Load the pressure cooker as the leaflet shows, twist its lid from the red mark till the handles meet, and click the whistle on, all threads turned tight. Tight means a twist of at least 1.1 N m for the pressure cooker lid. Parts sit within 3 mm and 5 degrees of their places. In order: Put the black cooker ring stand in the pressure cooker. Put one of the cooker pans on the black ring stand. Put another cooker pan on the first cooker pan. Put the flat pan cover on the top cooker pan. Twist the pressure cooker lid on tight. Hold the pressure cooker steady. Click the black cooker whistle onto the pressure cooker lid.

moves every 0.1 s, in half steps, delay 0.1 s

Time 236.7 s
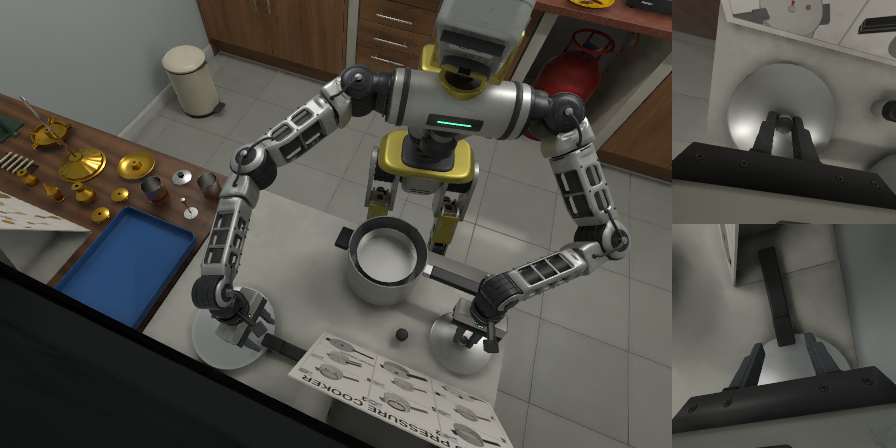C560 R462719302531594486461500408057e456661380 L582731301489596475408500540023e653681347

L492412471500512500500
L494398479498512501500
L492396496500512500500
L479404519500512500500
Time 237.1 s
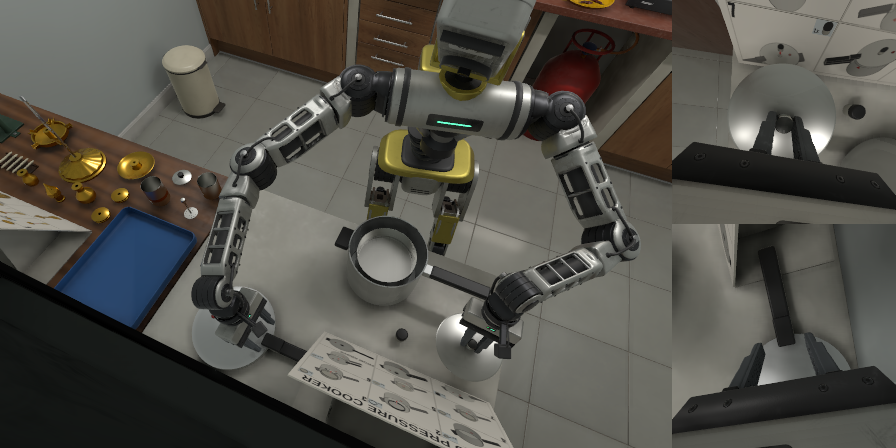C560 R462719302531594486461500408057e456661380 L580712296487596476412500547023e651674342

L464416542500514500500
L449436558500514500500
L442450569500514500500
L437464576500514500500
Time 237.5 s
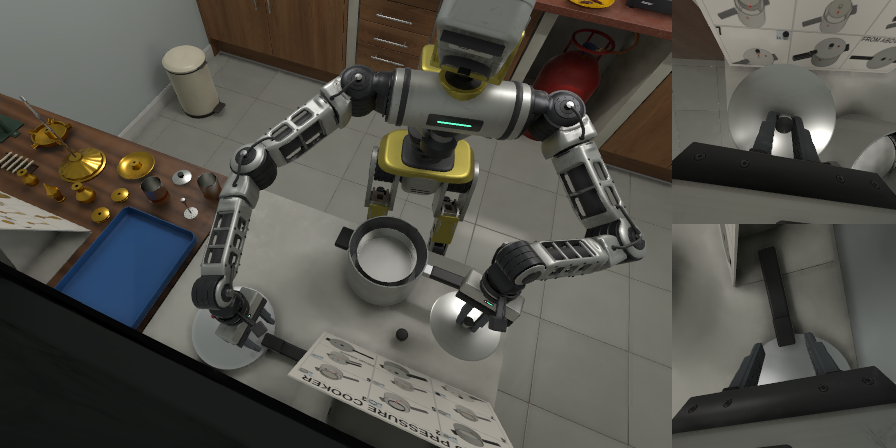C560 R462719302531594486461500408057e456661380 L572696306484596477417500556023e647667338

L434472578500512500500e457470481
L433478579500512500500e451464480
L433480579500512500500e447460481
L431486581503512500500e439470485
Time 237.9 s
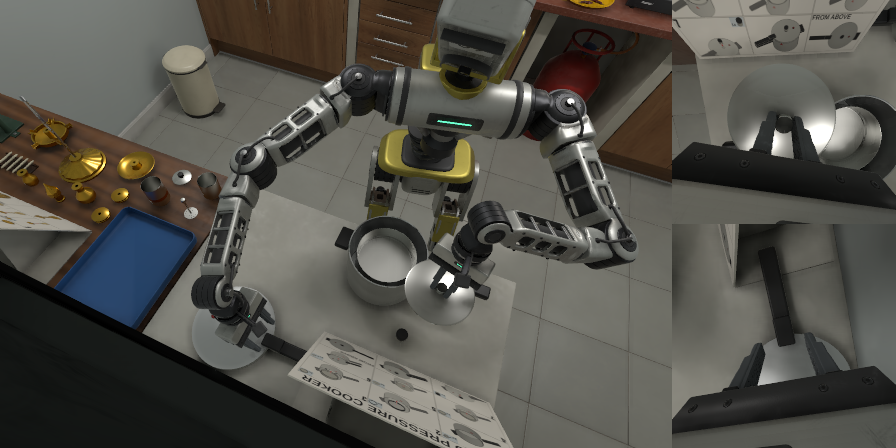C560 R462719302532594486461500408057e456661380 L558690322483596478423500564023e637662334

L431490581501512502500e434468488
L432496582500514500500e434470491
L437504578500514500500
L452518556500512500500
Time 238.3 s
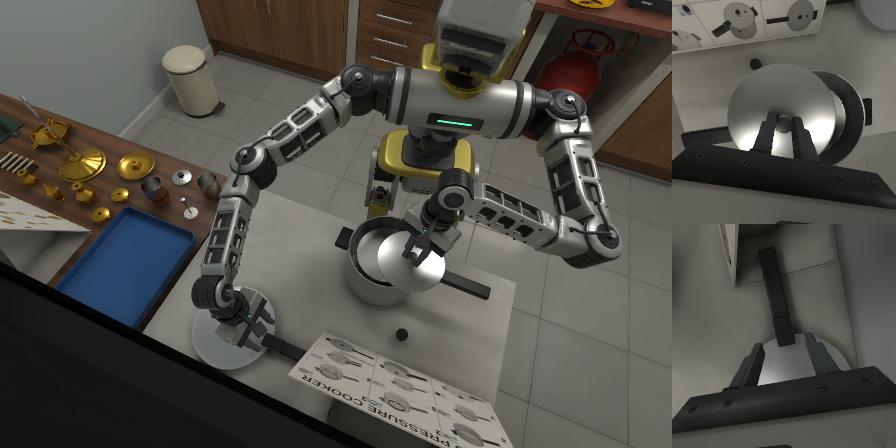C560 R462719302531594486461500408057e456661380 L544689340481596480429500571023e623655332

L472526532501508502500
L490520513501504502500
hold
hold
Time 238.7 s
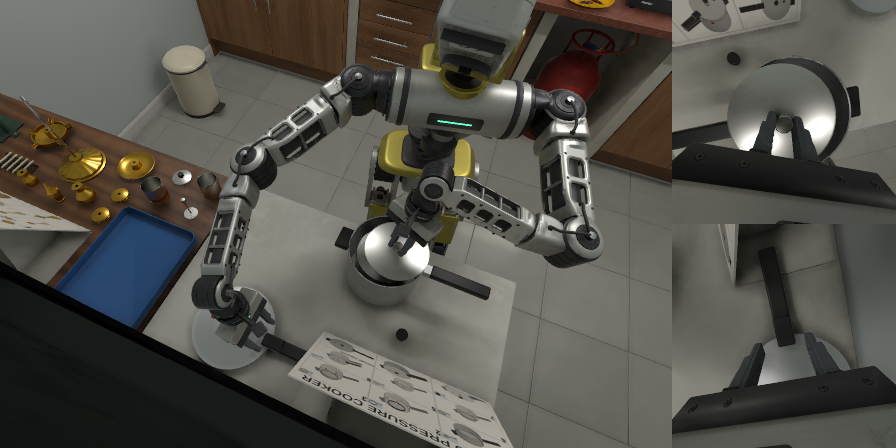C560 R462719302531594486462500408057e456661380 L538693346479596482433500574023e616657332

L499498498
hold
hold
hold
L490510510
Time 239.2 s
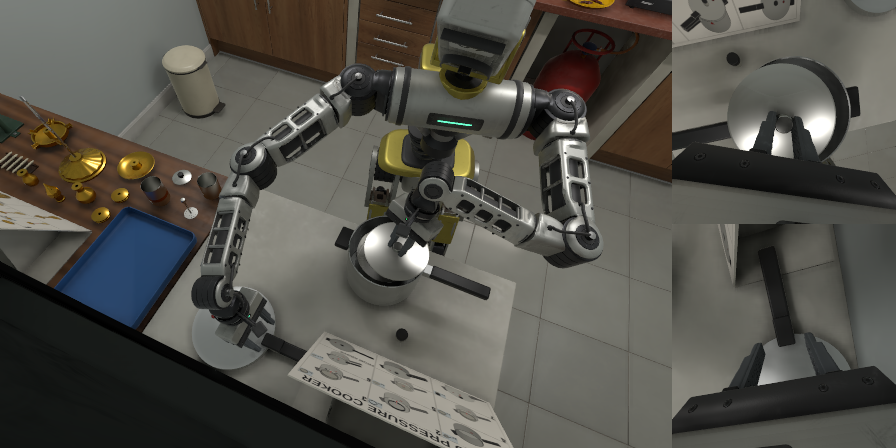C560 R462719302532594486461500408057e456661380 L538693346479596482433500574023e616657333

L482524519
L484540518
L489548512
R500500500 L495544507
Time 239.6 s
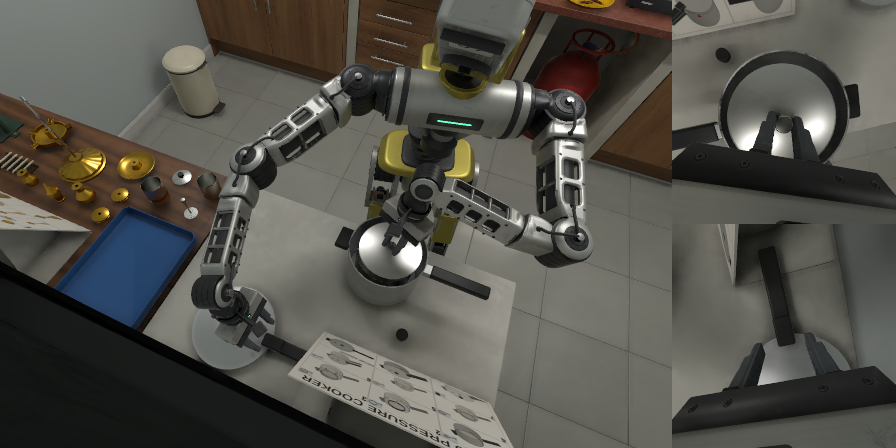C560 R462719302532594486461500408057e456661380 L535699349480596481433500574023e613659333

L498532504
L500522500
L502516499
hold
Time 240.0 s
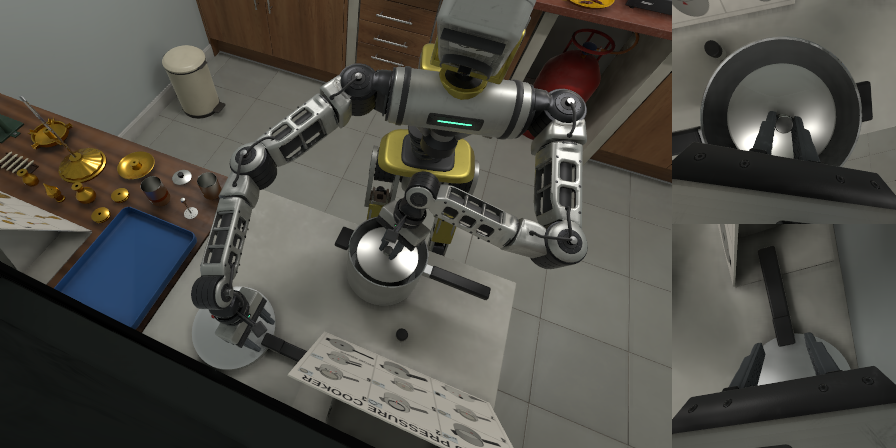C560 R462719302531594486461500408057e456661380 L535706350479596482433500574023e613663334

L500502500
L500500500
hold
L500500500500500500521
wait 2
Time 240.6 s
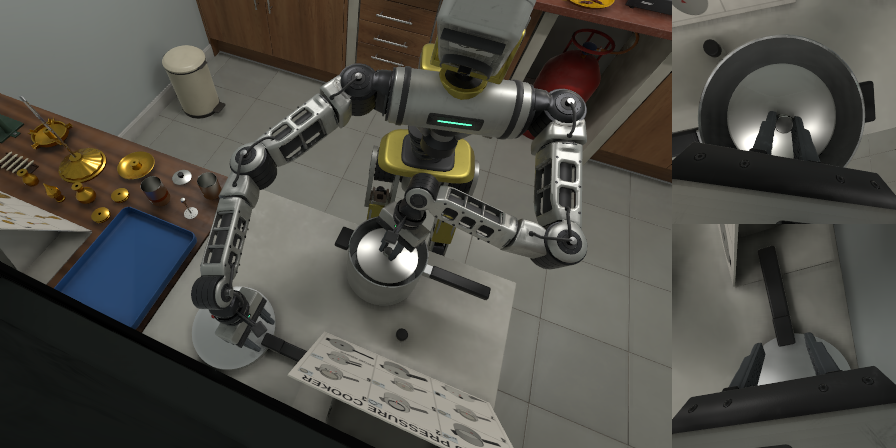C560 R462719302532594486461500408057e456661380 L535707350479596481433500574025e613663334

hold
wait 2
R506516498 L500478500
R512532496 L502454499500502500503
R515546493 L507440497499510506500
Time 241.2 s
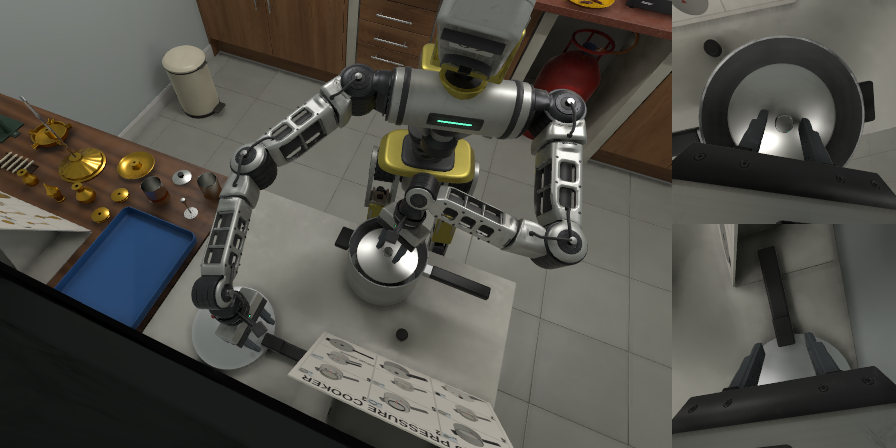C560 R462719302531594486461499408057e457661380 L535706350480596482433500574044e613663334

R517550492 L518442491499518511504
R516546495501498502500 L541462480498526517500
R513536494 L559486471497530518503
R509530495500500500500 L571500467496532521500
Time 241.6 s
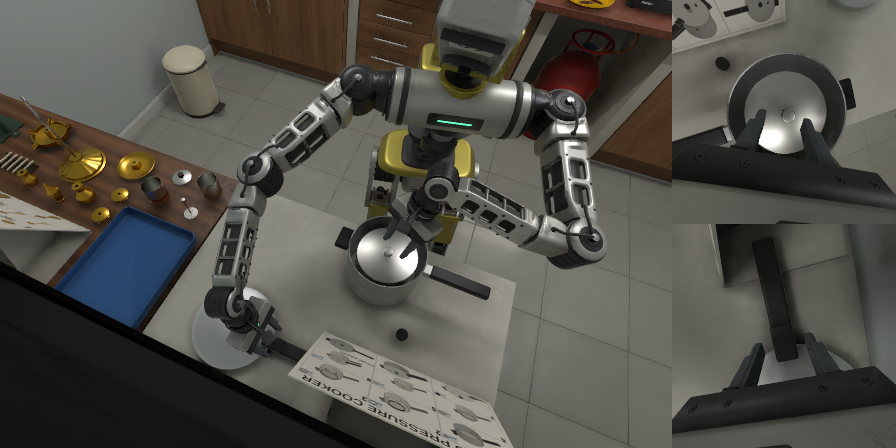C560 R465730300532594487462500407057e460666377 L539694347470594484442496582049e622659332

R507526497500500500460 L572502468496532521500
R504514499500500500460 L573504467496532521500
R503504500500500500460 L573504467496532521505
R500500500500500500490 L576506467498532520500
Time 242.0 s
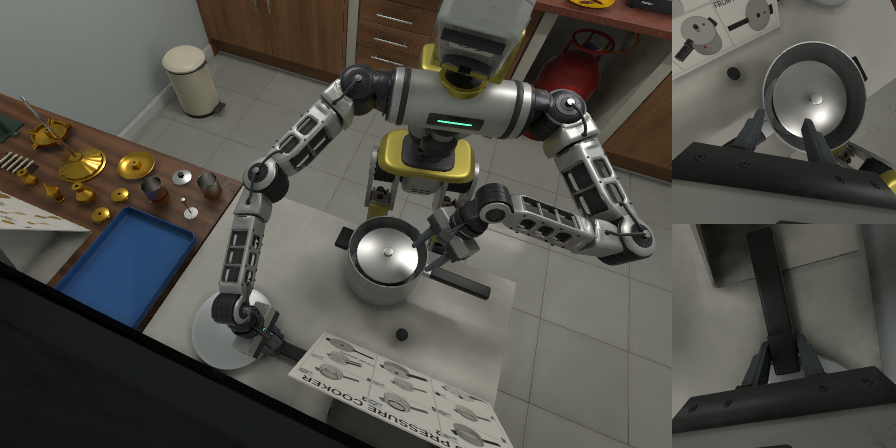C560 R467735299532594487462500407032e463668376 L554694340453588490464491593052e650663338

R500500500500500500490 L576506467498532520500
R500500500500500500490 L576506467496532521500
L576508467495532519504
L575510469495532519500
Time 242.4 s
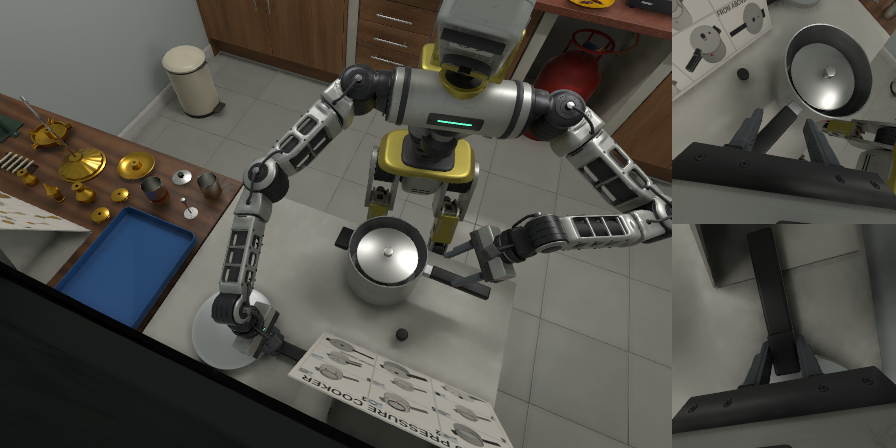C560 R467735299532594487462500407032e463668376 L571695333439579501488489599057e673663352

L573510470496532521500
L573512470496532521500
L572514471495532519504
L567518475495532519500
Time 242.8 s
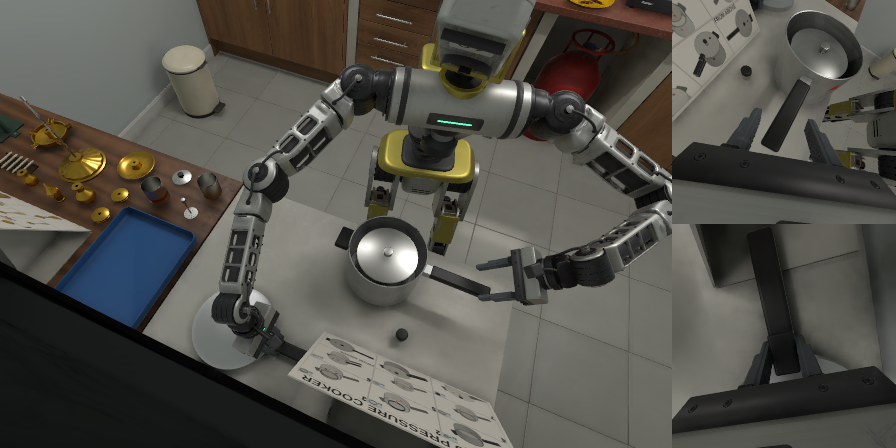C560 R467735299532594487462500407032e463668376 L587697326430570514512492599061e682663363

L559522478496532521500
L543528483497528518500
L527530492497524512500
L512520498498514507500
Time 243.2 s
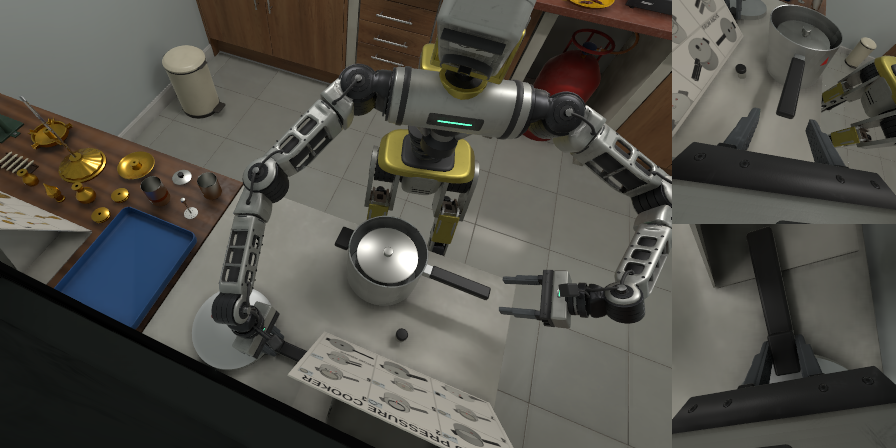C560 R467735299532594487462500407032e463668376 L599702321425559529534498594065e682666365

hold
hold
hold
hold
R478494510500498500500 L491508505
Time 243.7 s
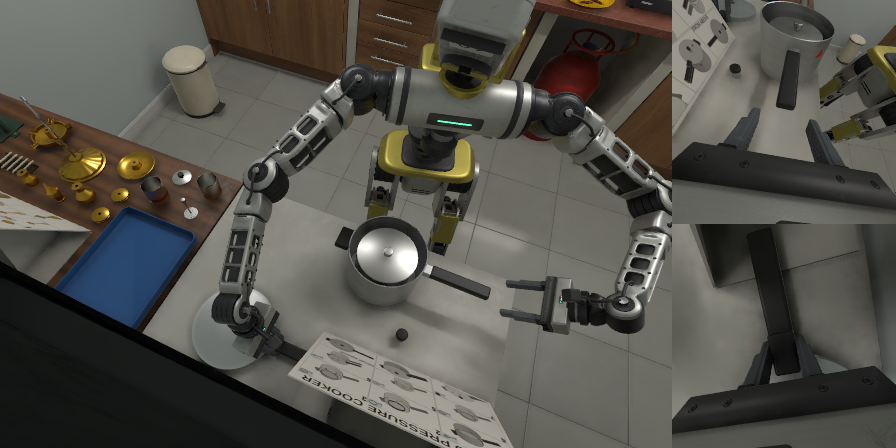C560 R467735299532594487462500407032e463668376 L601704321425557533540500592065e681668364

R454484519500494500500 L479516509
R427466527500490500500 L471522515
R418448532500488500500 L471524515
R419428534498486501500 L473524514
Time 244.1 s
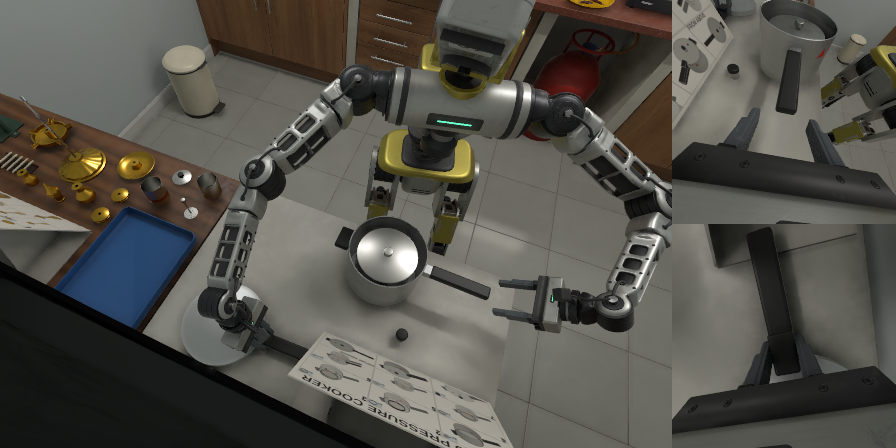C560 R459733303533594489467500406032e461666377 L597707323425557533540500592065e680669364

R434416530500484503500 L473520511
R463404522501484502500 L476518512
R497398515501486502500 L482514509500500500460
R536410520500486500500 L489508506500500500460
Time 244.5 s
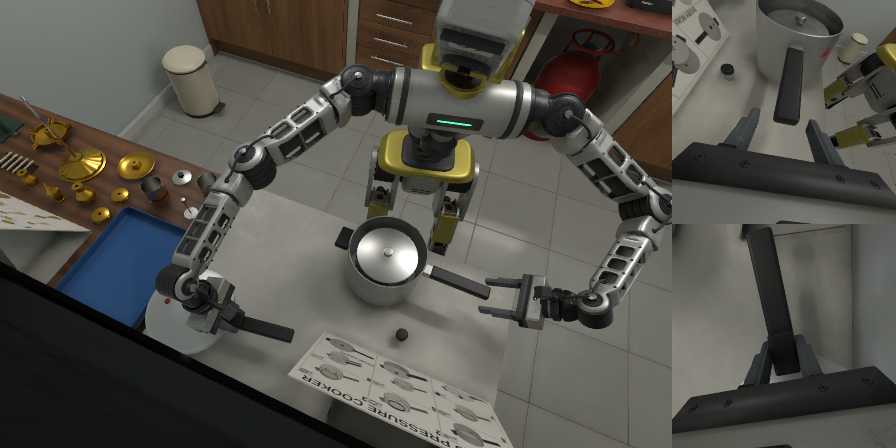C560 R445716309534594492477500403032e456658379 L591712326425558533540500592065e678672363

R568430530500484500500 L497502502500500500460
R588450540500484500500 L500500500500498500490
R596460543500484500500 L500500500500498500490
R599468544502484499500 L500500500500500500490
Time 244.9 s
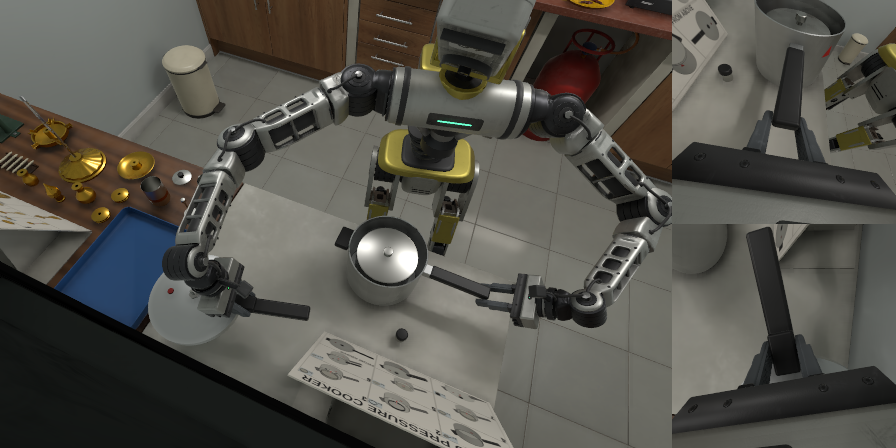C560 R457701315533594495488499401032e449654389 L590713326425557533540500592032e678673363

R602472544502484499500
R605476544502486499500
R605480544500486500500
R603484543500486500500
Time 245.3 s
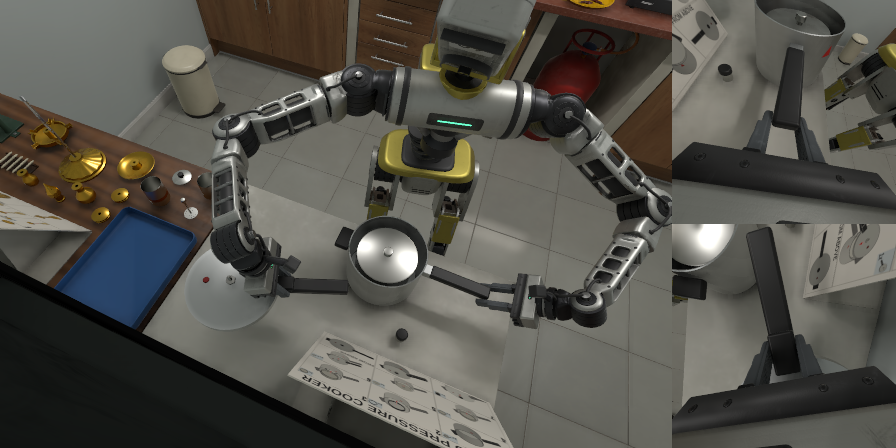C560 R475696323534594499498500400032e446653395 L590713326425557533540500592032e678673363

R605486544502486499500e502496493
R605486544502486499500 Le503490498
R605486544500486500500
R605486544499486498500
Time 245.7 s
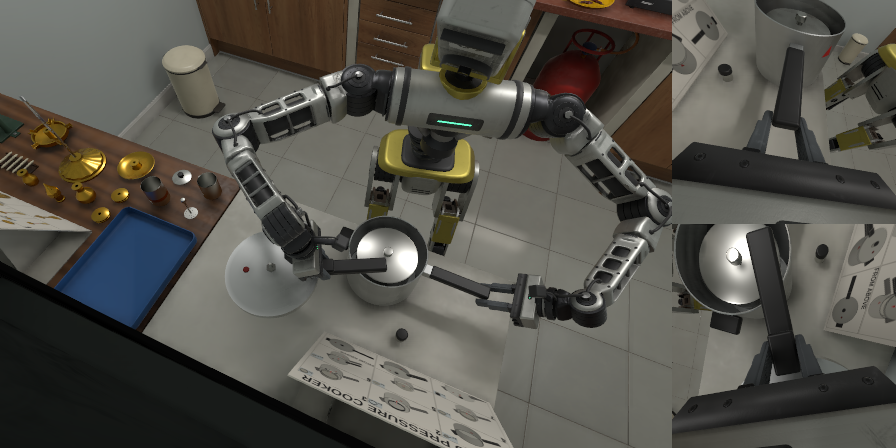C560 R500692334533594503509500400032e446653394 L590713326425557533540500592032e678672362

R605488544500486500500
R605490544500486500500
R605492544500486500500
R603492543502486499500
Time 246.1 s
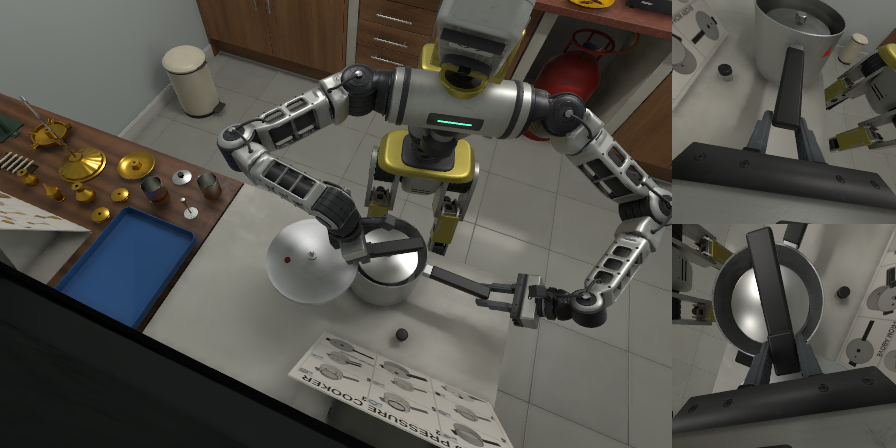C560 R522690343533594506519500402032e451654386 L590713326425557533540500592032e678671362

R603494543502484499500
R602498544500484500500
R599504544500486500500
R577514536500488500500e552508453
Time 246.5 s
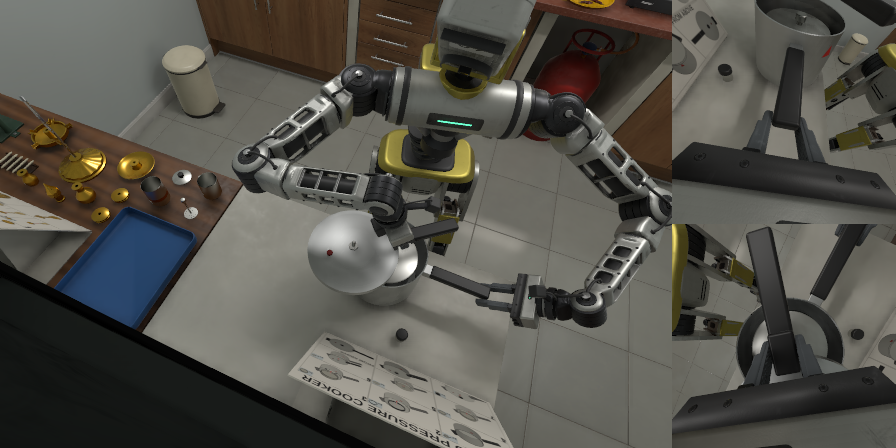C560 R544690353532594510529500404032e461656373 L590713326425557533540500592032e678671362

R550522524500490500500e536508471
R524518511500492500500e517504486
R508506504
hold
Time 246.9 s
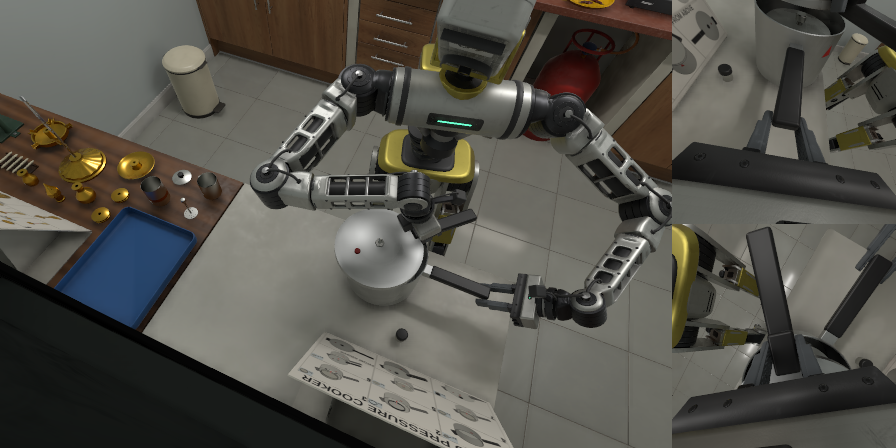C560 R556694358531594513537501407032e470657365 L590713326425557533540500592032e678671362

hold
hold
R514502504499500498500
R527508512
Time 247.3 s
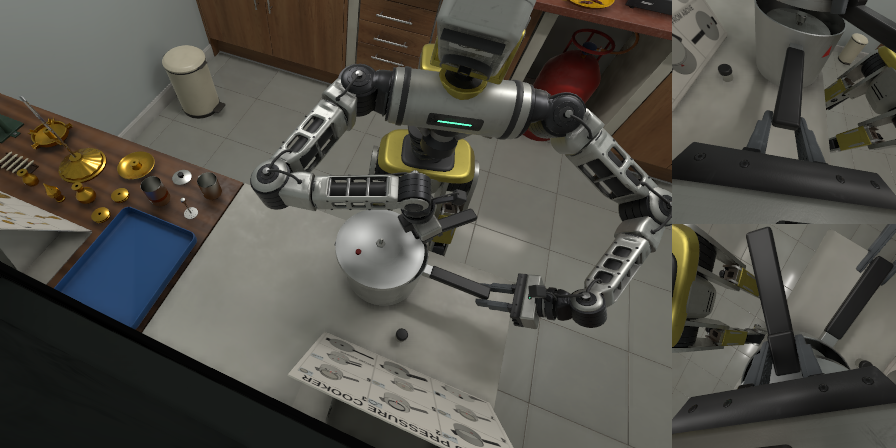C560 R557694358532594513537500407032e470657365 L590713326425557533540500592032e678671362

R531516513502500499500
R526518510502500499500
R515522506
R504522502
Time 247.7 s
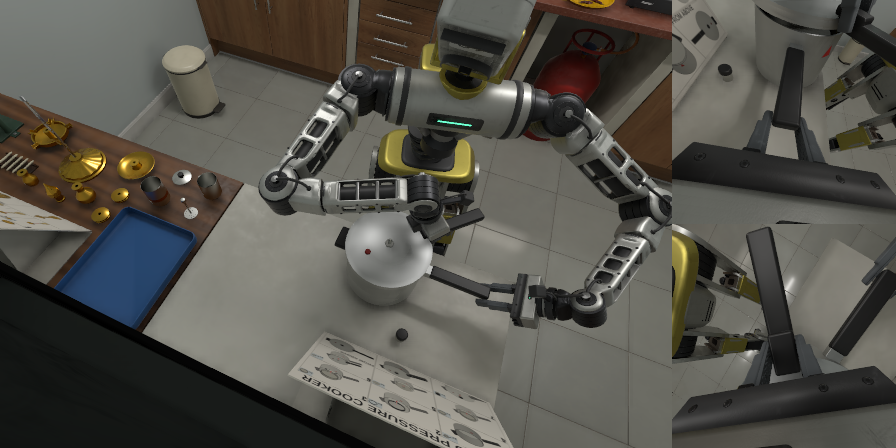C560 R562697360533593514537500407032e474660363 L590713326425557533540500592032e678671362

R500520500
R499518498
R497514500
R497510500498500501500
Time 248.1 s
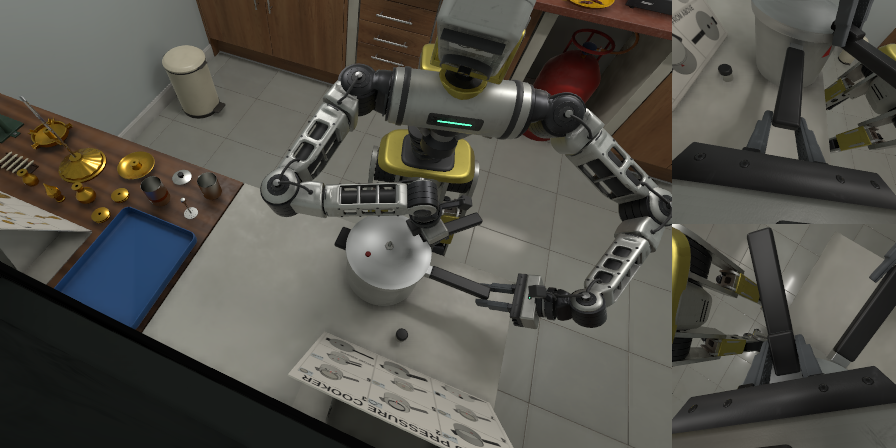C560 R563702361533594513536500407032e474662364 L590713326425557533540500592032e678671362

L501502502500500500500
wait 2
R501500489498510501500
R505500478500520503500
R506500469498528504500
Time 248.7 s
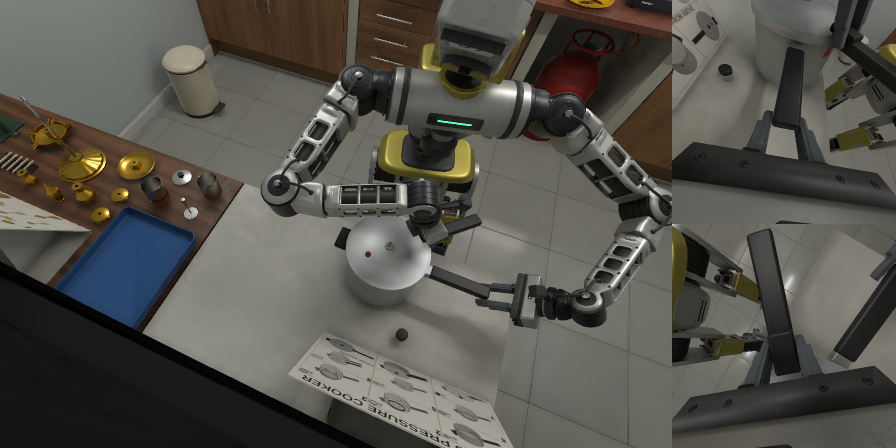C560 R563703360533594512534500406032e475663364 L590713326425557532540500592032e678671362

R505500468498530504500
R504500466500532503500
R502500468500532503500
R501500466500532503500
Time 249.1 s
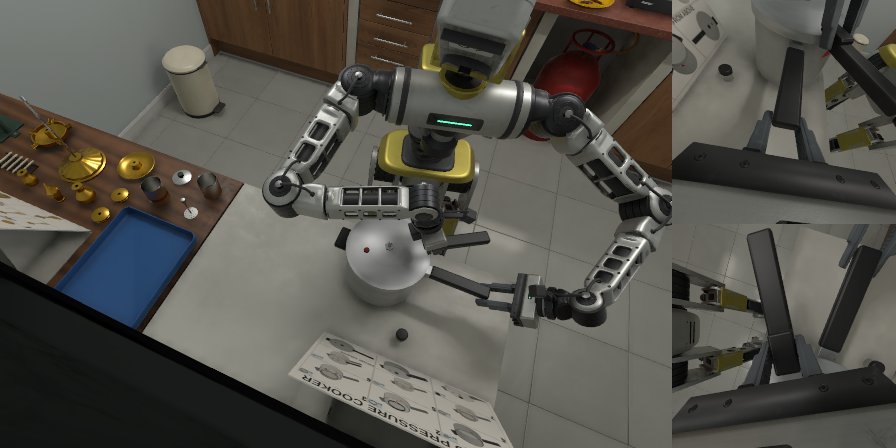C560 R565703354534594505516500401032e475663363 L590713326425557532540500592032e678671362

R498500466500532503500
R497500467500532503500
R494500467500532503500
R493500465500532503500
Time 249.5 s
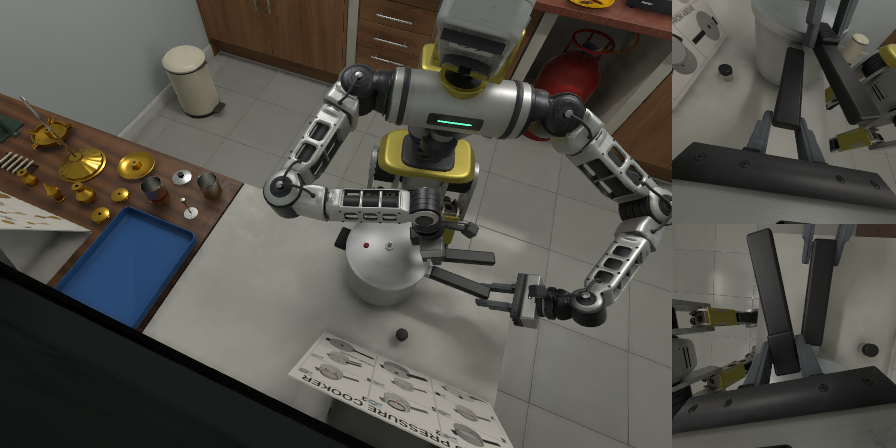C560 R565703347534594496489500401032e476663363 L590713326425557532540500592032e678671362

R491500466500532503500
R490500472500528503500
R491500476500524503500
R491500479500520503500
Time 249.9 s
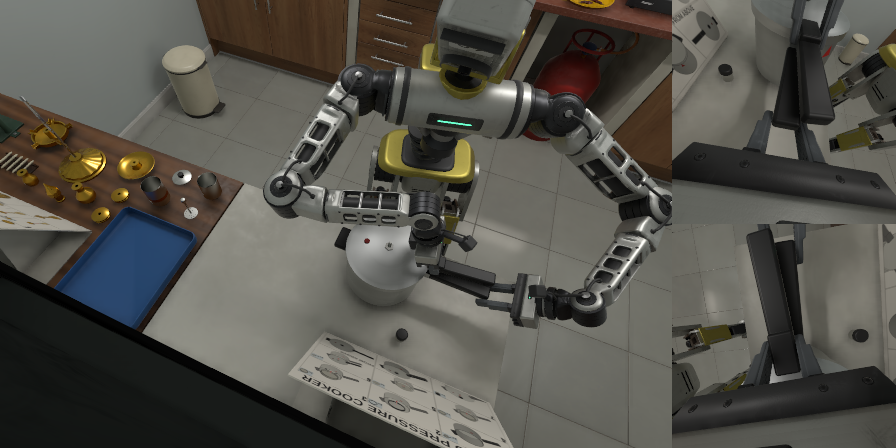C560 R564703341533594490471500404032e476663363 L590713326425557532540500592032e678671362

R492500483500516503500
R493500485500514503500
R494498487500512503500
hold
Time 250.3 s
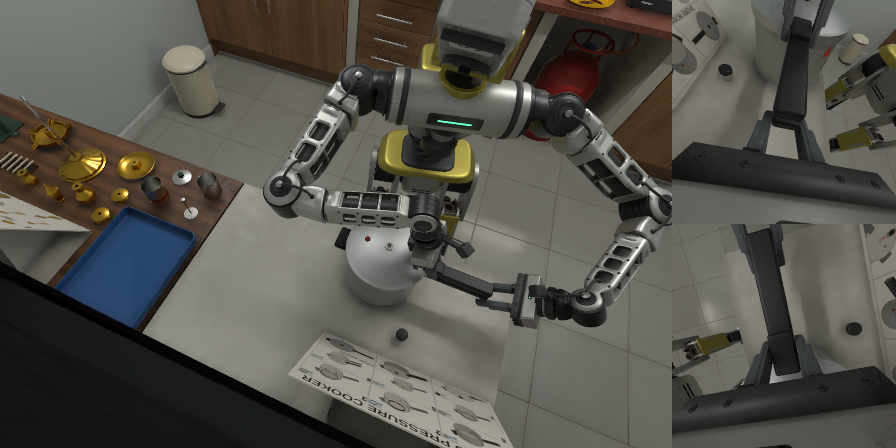C560 R562703338532594486459500409032e476663363 L590713326425557532540500592032e678671362

hold
hold
R496498495498504501500
R499500498500502500526 L501500502500500500532
R500500500500500500500
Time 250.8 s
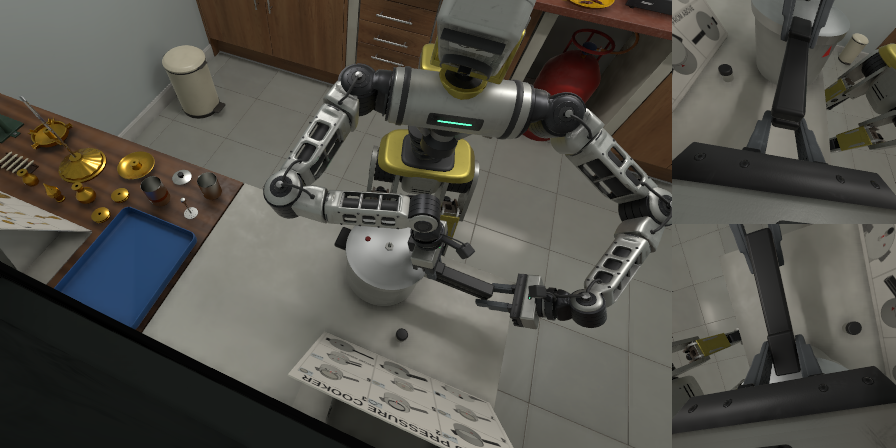C560 R562703338531594486459500409032e476663363 L590713326425557533540500592032e678671362

hold
hold
hold
hold
R493480503 L517488492
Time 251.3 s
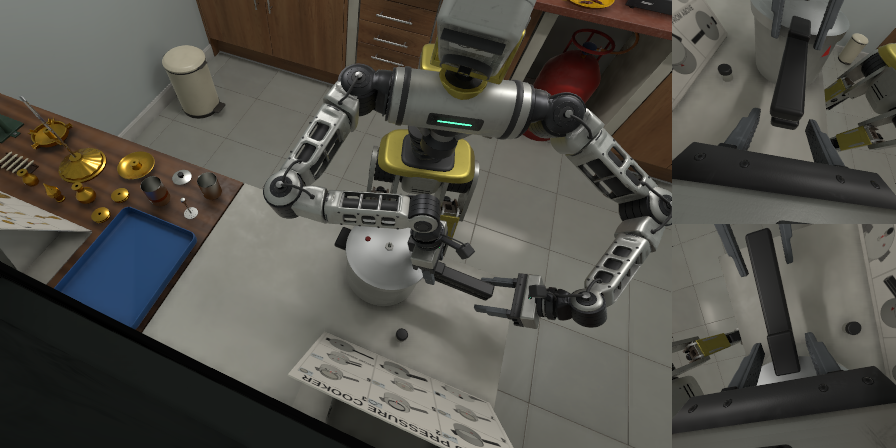C560 R562703338531594486459500409058e476663363 L590713326425557533540500592064e678671362

R487458506500502500500 L534472485
R479436506500508500500 L549456478500498500500
R471428508500518500500 L552444476500496497500
R443444509500534500500 L535426480501486489500
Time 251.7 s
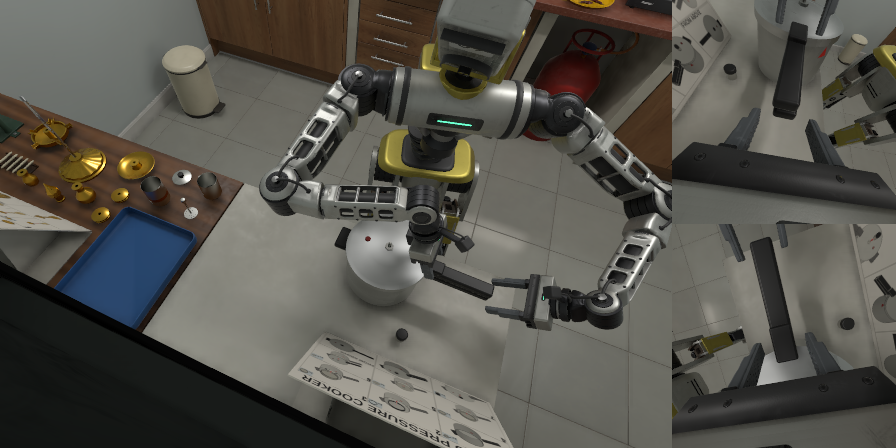C560 R560695338531594485457500410058e474659363 L596707324425557532539500592064e680668364

R415466509501548502500 L506418488501478482497
R399480509501554502500 L471434490501472479500
R395484510502556499500 L445464485501470479500
R392486509502556499500 L425490480501470479500
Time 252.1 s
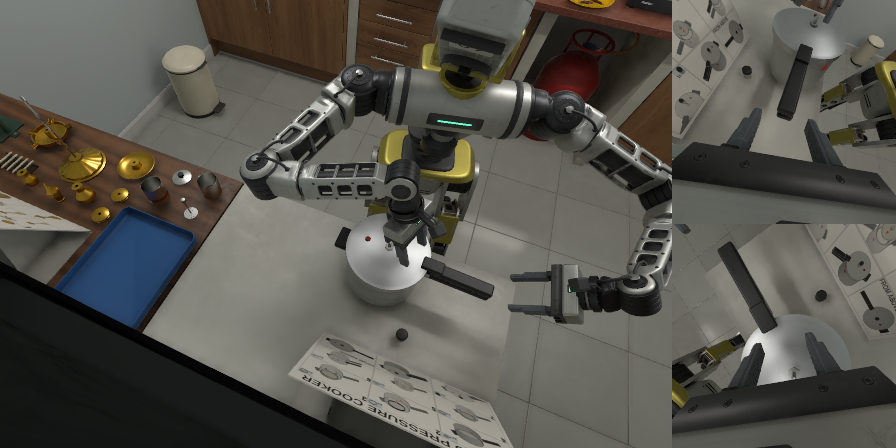C560 R544686341525594476431500428058e463653371 L598692320428566521525496597061e684661364

R391488511501554502500 L413504477501470479500
R392488512502554503500 L404516476501468479500
R392488512501554502500e452476584 L399524476501468479497
R390488513501554502500 L400530477501470476500
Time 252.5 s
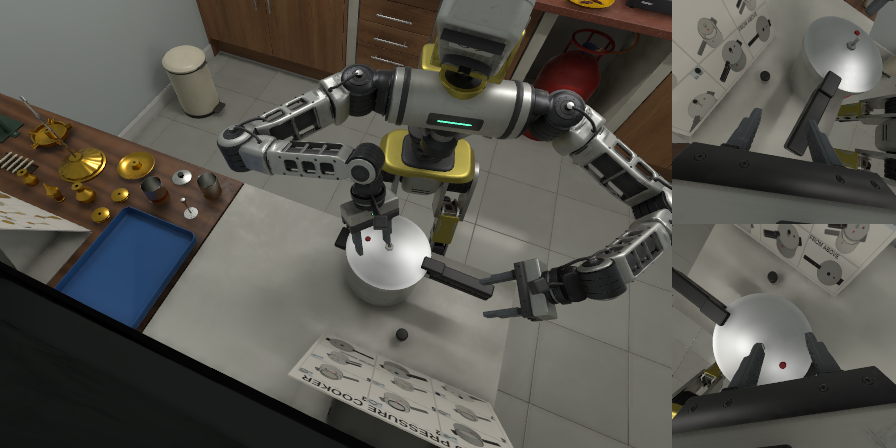C560 R521683343513594469408501461058e450651387 L581692316436577507502493600061e674661353

R389488515501554502500 L403534478500470477500
R390490513501554502500 L410542477500468477500
R395490512500552500500 L418550478500468477500
R412490511500544500500 L432560482500468477500
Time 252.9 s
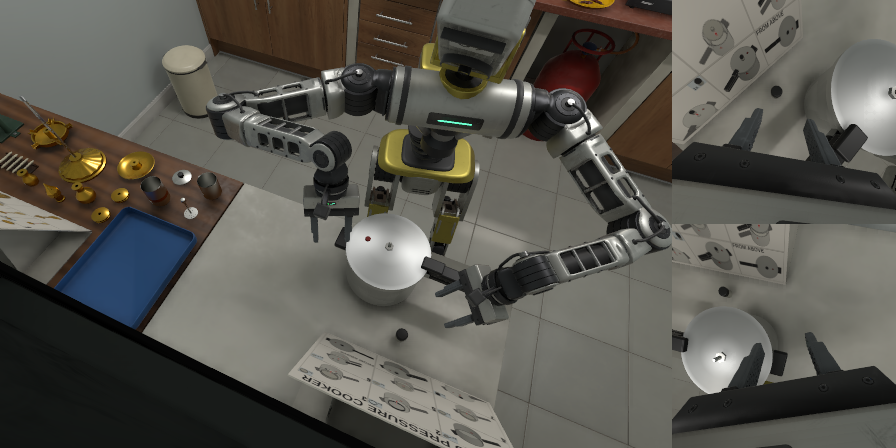C560 R497681346500594467400500501058e442647407 L560700311450586494479494598058e654662340

R436492510501532502500 L448566486501470479500
R468496505501516502500 L470566491501474482500
L489558496502480486500
L499536498
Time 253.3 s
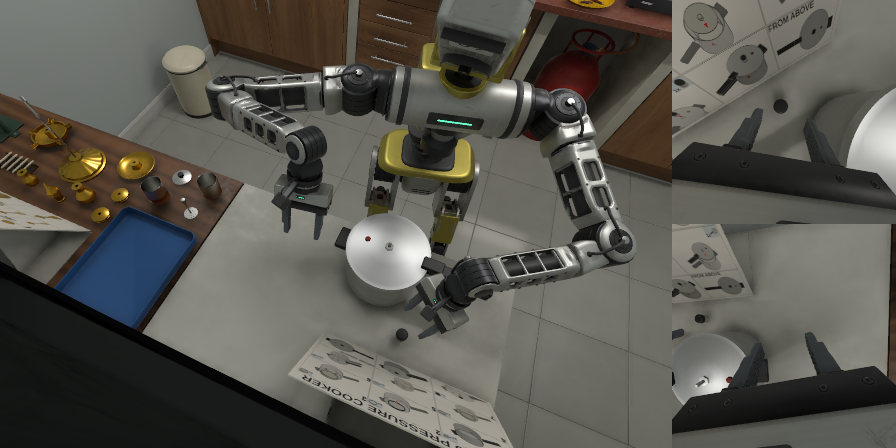C560 R483679348492595468403500525058e440645417 L548712308466593486459499591058e636664335

hold
hold
hold
hold
L498516497
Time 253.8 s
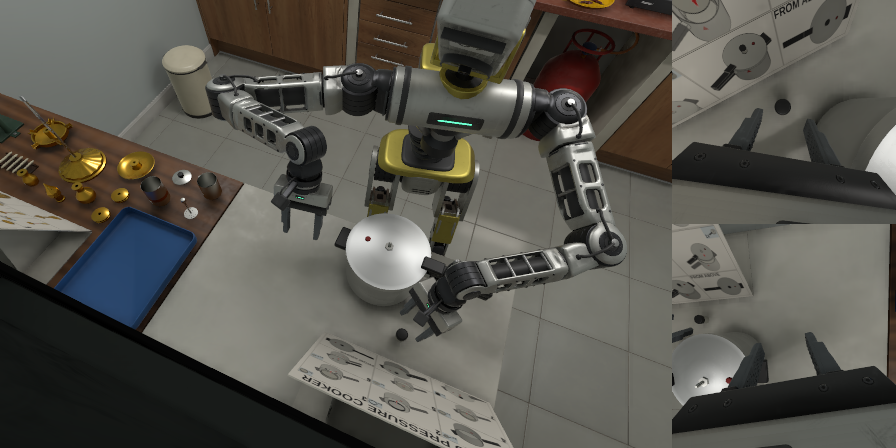C560 R483679348492595468403500525058e440645417 L548717308469594485455500589058e634666335

L493532495
R499500498 L489546493
L488550492
L489546493499500498500
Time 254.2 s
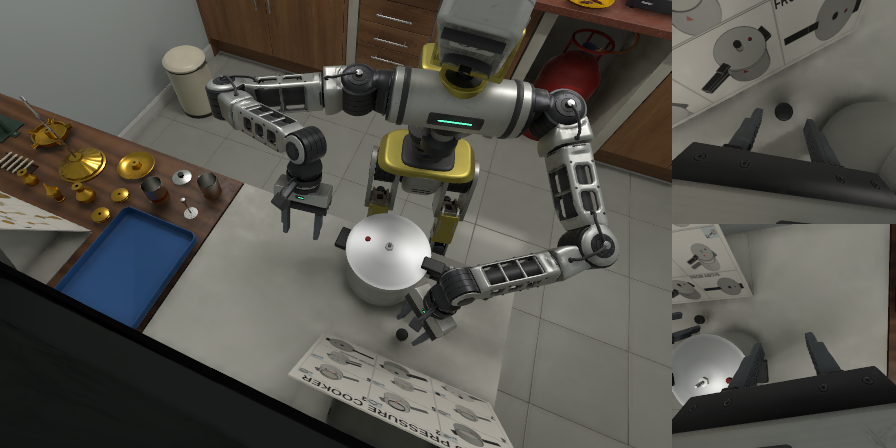C560 R483679348492595468403500525058e440645417 L547723307469594485455499589058e633668336

L491536495
L491528495
L493524495
L496514498
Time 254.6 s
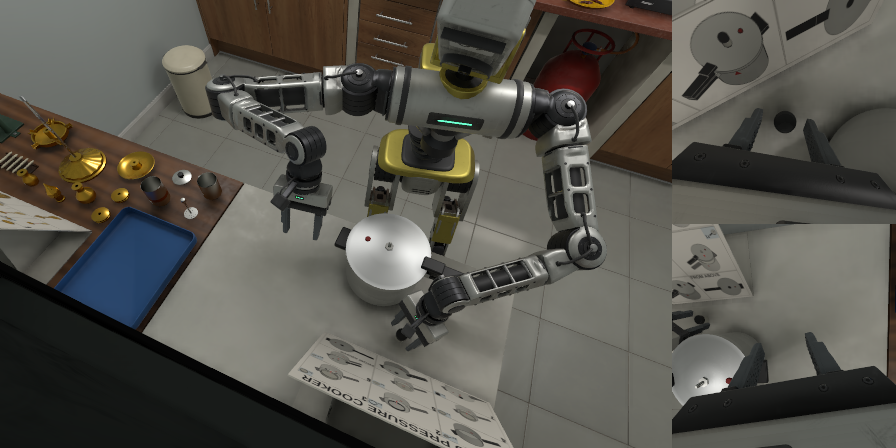C560 R483679348492595468403500525058e440645417 L544732305470594485455500589058e629672337

L497504500
hold
L500500500500500500460
L500500500500500500460
